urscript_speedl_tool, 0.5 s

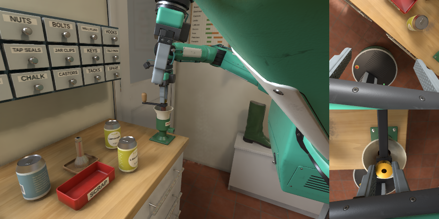R 2 212 758, 0 100 0, 32 0 95, 27. L -14 52 398, -19 98 -2, -5 1 100, 110. Camera 412, 1 33 95, 100 -3 0

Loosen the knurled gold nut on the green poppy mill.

speedl(in_tool([0.000, 0.001, -0.004, 0.00, -0.01, -1.06]), a=5) # right
rq_move(252) # right
speedl(in_tool([0.000, 0.000, 0.000, 0.00, 0.00, 0.00]), a=5) # left
rq_move(0) # left
